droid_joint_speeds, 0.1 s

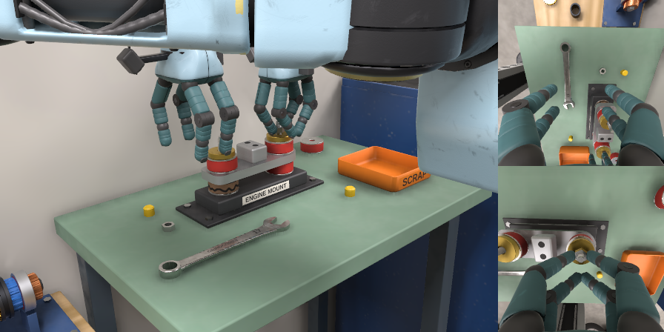R joints 103 25 -107 94 -79 78 -26, 475 -63 112, 0 0 -100, 4 -100 0, 13, tips 18 -15 131, 19 15 131, -19 6 130, -19 -6 130. L joints 94 47 -89 115 -86 92 68, 423 149 149, 1 0 -100, 100 1 1, 66, tips 19 41 131, 19 -41 131, -19 -41 131, -19 41 131. Torso joints 702. Base. Camera -119 495 346, 73 -59 -35, -64 -77 -4

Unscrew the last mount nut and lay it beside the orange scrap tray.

[-0.07, 0.09, 0.08, -0.03, -0.06, 0.07, -2.20, 1.00, 0.000, 0.000, 0.000, 0.000, 0.000, 0.000, 0.000, 0.000, 0.000, 0.000, 0.000, 0.000, 0.00, 0.00, 0.00, -0.01, 0.00, 0.00, 0.00, 0.41, 0.000, 0.000, 0.000, 0.000, 0.000, 0.000, 0.000, 0.000, 0.000, 0.000, 0.000, 0.000, 0.001, 0.000, 0.000, 0.00]
